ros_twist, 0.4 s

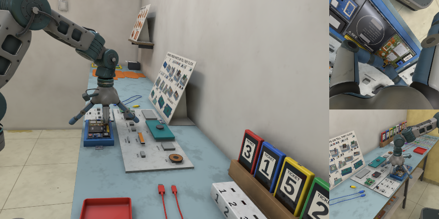R 526 -40 21, 2 -1 -100, 36 93 0, 10, tips 0 -15 128, 124 0 138, 0 14 128, -124 0 138. Camera 178 -834 389, 60 74 -31, 80 -60 11

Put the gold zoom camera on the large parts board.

twist: {linear: {x: 0.000, y: 0.000, z: -0.007}, angular: {x: 0.00, y: 0.00, z: 0.00}}
gripper: {position: 0.000}
thumb: {thumb_x: 0.000, thumb_y: 0.013, thumb_z: -0.001}
index: {index_x: 0.000, index_y: 0.000, index_z: 0.000}
middle: {middle_x: 0.000, middle_y: -0.015, middle_z: -0.003}
ring: {ring_x: 0.000, ring_y: 0.000, ring_z: 0.000}
